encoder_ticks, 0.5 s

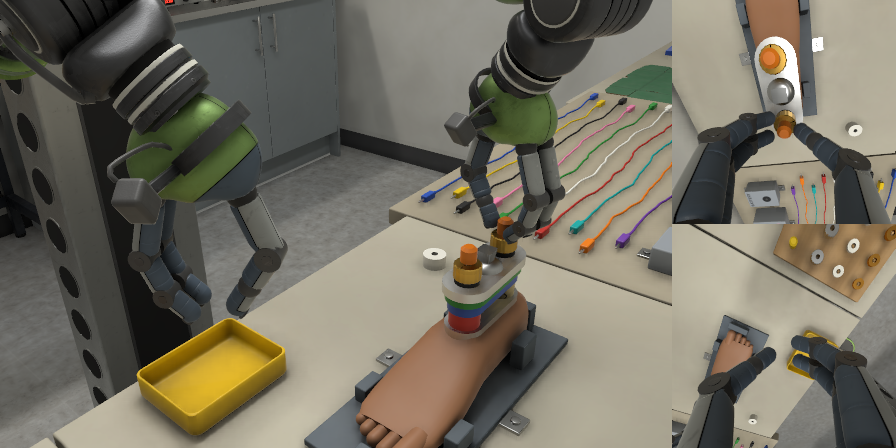R joints 12 3 102 27 -75 136, 530 -270 199, 0 0 -100, -85 -52 0, 17, tips 0 -17 145, 12 16 147, -12 16 147. L joints -19 46 30 2 -113 3, 612 38 162, 5 -1 -100, -96 26 -5, 20, tips 0 19 146, 12 -18 146, -12 -17 147. Torso joints 843. Base. Camera 865 -500 464, -60 65 -47, 75 66 -4
2189,2077,3213,2359,1192,3597,17,0,-17,145,12,16,147,-12,16,147,1835,2567,2393,2072,765,2088,20,0,19,146,12,-18,146,-12,-17,147,843,0,0,2048

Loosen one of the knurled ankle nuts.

2189,2077,3213,2359,1192,3597,17,0,-17,146,12,17,147,-12,17,147,1770,2448,2611,1667,893,1314,20,0,19,146,12,-17,146,-12,-17,146,843,0,0,2048
